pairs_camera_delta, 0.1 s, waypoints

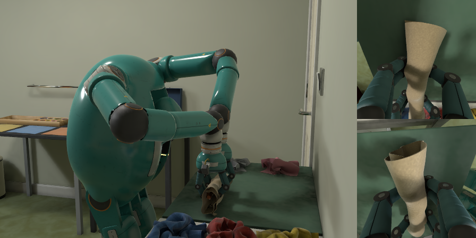R 101 238 1207, 2 97 24, -96 -4 27, 3, tips 0 -13 143, 12 5 145, -12 8 146. L 128 221 1297, -1 99 11, 96 4 -27, 9, tips 0 15 143, 12 -9 145, -12 -13 147. Base. Camera 1299, -1 -98 -17

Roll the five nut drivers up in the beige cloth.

R: position x=+2 y=+2 z=+0 grip=-2 thumb thumb_x=+0 thumb_y=+6 thumb_z=-2 index index_x=+0 index_y=-3 index_z=-1 middle middle_x=+0 middle_y=-7 middle_z=-3 | L: position x=+3 y=+3 z=-1 rotation rx=+0.0 ry=-0.1 rz=+0.0 grip=-9 thumb thumb_x=+0 thumb_y=-6 thumb_z=-2 index index_x=+0 index_y=+5 index_z=-2 middle middle_x=+0 middle_y=+10 middle_z=-4
